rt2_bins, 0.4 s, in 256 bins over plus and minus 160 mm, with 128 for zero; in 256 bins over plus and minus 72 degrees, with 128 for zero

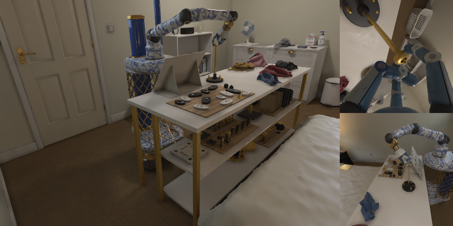R 398 368 1056, -58 16 -80, -76 23 60, 37, tips 0 29 103, 26 10 148, -20 11 147. Base. Camera 1458 -1053 1249, -70 59 -40, 66 75 -5

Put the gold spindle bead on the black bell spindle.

0 128 128 116 128 128 128 216 128 128 128 128 128 128 128 128 128 128 128 128
